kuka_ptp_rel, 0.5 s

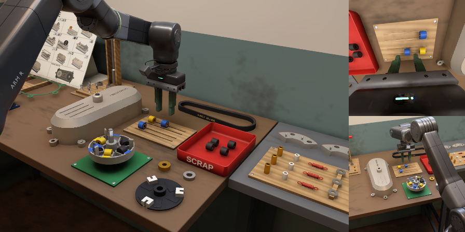R joints 21 65 42 0 73 11, 689 -310 71, -1 0 -100, 52 85 0, 36. Torso joints 489. Camera -243 -365 497, 90 3 -43, 4 -100 2

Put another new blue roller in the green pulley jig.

PTP_REL {A1 -0.14, A2 1.15, A3 0.04, A4 0.00, A5 -1.18, A6 0.14}
